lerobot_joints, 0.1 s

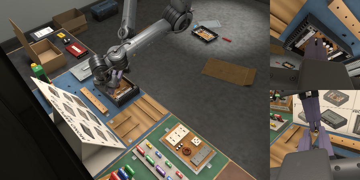R joints -27 -6 -21 69 -12 28 -23, 287 56 139, 83 51 -22, 52 -85 0, 17. L joints -7 -7 -11 85 -12 -89 54, 329 82 127, -19 -11 -97, 52 -85 0, 3. Torso joints 767. Base. Camera 645 677 868, -40 -53 -75, -74 66 -7
{"right_j1.pos": -26.7, "right_j2.pos": -6.0, "right_j3.pos": -21.4, "right_j4.pos": 68.6, "right_j5.pos": -12.0, "right_j6.pos": 28.2, "right_j7.pos": -23.5, "right_grip.pos": 18, "left_j1.pos": -6.6, "left_j2.pos": -7.3, "left_j3.pos": -11.2, "left_j4.pos": 84.8, "left_j5.pos": -11.5, "left_j6.pos": -89.2, "left_j7.pos": 54.1, "left_grip.pos": 3, "t1.pos": 766.7, "forward.pos": 0.0, "left.pos": 0.0, "turn_left.pos": 0.0}

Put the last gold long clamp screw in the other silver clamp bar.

{"right_j1.pos": -26.1, "right_j2.pos": -6.4, "right_j3.pos": -21.3, "right_j4.pos": 68.3, "right_j5.pos": -12.0, "right_j6.pos": 27.5, "right_j7.pos": -23.2, "right_grip.pos": 18, "left_j1.pos": -6.6, "left_j2.pos": -7.3, "left_j3.pos": -11.1, "left_j4.pos": 84.8, "left_j5.pos": -11.5, "left_j6.pos": -89.2, "left_j7.pos": 54.2, "left_grip.pos": 1, "t1.pos": 766.6, "forward.pos": 0.0, "left.pos": 0.0, "turn_left.pos": 0.0}
